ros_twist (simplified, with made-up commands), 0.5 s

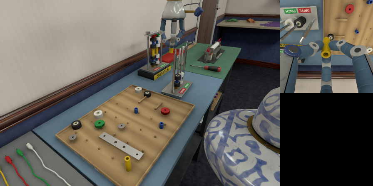R 453 -152 1054, 0 0 -100, 50 86 0, 10, tips 0 -14 146, 11 7 146, -10 6 146. Base. Camera 184 442 1220, 50 -69 -52, -82 -57 -4

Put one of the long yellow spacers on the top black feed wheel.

twist: {linear: {x: 0.009, y: -0.192, z: 0.027}, angular: {x: 0.00, y: 0.00, z: -0.06}}
gripper: {position: 0.000}
thumb: {thumb_x: 0.000, thumb_y: 0.000, thumb_z: 0.000}
index: {index_x: 0.000, index_y: 0.000, index_z: 0.000}
middle: {middle_x: 0.000, middle_y: 0.000, middle_z: 0.000}
cmd_vel: {linear: {x: 0.000, y: 0.000}, angular: {z: 0.000}}
